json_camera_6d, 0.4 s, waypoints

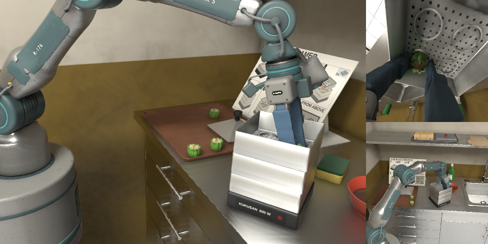R 232 47 667, 24 95 21, 52 -31 80, 35. Camera 446, 2 -93 -37
{"arm": {"position": [0.232, 0.047, 0.667], "rotation": [-0.822, 0.079, 0.564, 0.518, -0.308, 0.798], "gripper": 0.035}}

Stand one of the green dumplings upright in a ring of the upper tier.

{"arm": {"position": [0.232, 0.046, 0.668], "rotation": [-0.822, 0.075, 0.564, 0.518, -0.310, 0.797], "gripper": 0.041}}
